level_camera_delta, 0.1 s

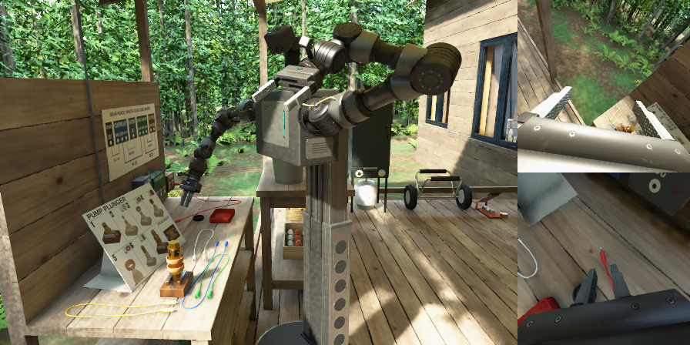R -398 568 1799, -33 84 -43, -80 -1 60, 25. L 33 33 906, -72 50 -48, -61 -15 78, 110. Base. Camera 1471, -1 23 97, 100 3 0

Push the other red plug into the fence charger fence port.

R499505497500497499500 L500500500 B500500500
